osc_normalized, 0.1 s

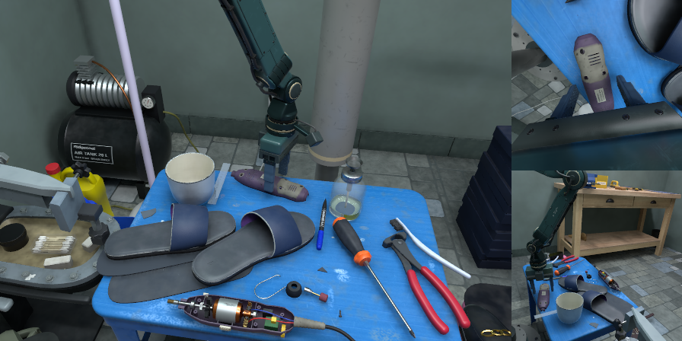R 186 -125 29, 12 -4 -99, 95 -30 12, 70. Camera 894 -66 624, -77 -12 -63, -15 99 0

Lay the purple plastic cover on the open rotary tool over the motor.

[0.002, 0.000, -0.014, 0.000, 0.000, 0.000, -0.20]
